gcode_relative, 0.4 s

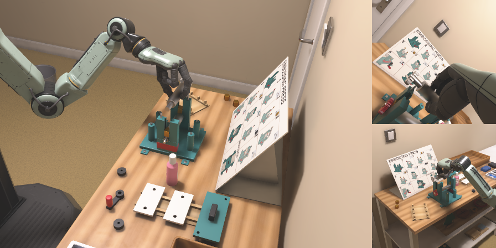R 655 207 184, 37 -22 -90, 92 -2 38, 22, tips 20 35 149, 30 76 150, 8 77 149, -14 51 67. Camera 938 -666 774, -22 76 -61, 95 31 5

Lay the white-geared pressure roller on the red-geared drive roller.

G91 G1 X-0.9 Y-12.0 Z-22.7 A-1.3 B2.1 C1.6 S7.6
M100 (thumb) -1.1 -0.1 0.0
